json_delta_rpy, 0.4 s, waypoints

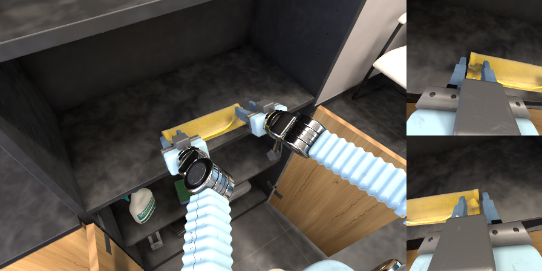R 611 -105 894, 88 -4 -47, -4 -100 0, 35. L 622 122 896, 88 -4 -47, -5 -100 0, 35. Camera 242 250 1437, 52 -30 -80, -51 -86 0

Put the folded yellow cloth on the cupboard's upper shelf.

{"right": {"position": {"x": -5.3, "y": -8.7, "z": 5.9}, "rotation": {"roll": 0.3, "pitch": 1.4, "yaw": 0.0}}, "left": {"position": {"x": -4.3, "y": 10.0, "z": 5.3}, "rotation": {"roll": 0.3, "pitch": 1.6, "yaw": 0.0}}}
